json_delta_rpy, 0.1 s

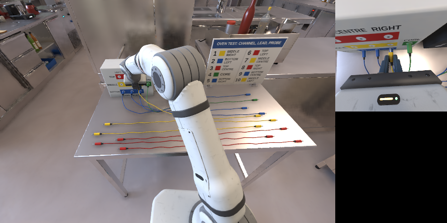R 667 364 108, 51 7 -86, 13 -99 -1, 12. Base. Head 3 46. Camera 4 154 591, 70 4 -72, 5 -100 0

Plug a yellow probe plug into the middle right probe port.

{"arm": {"position": {"x": 1.7, "y": 0.1, "z": 0.3}, "grip": 0.00}}
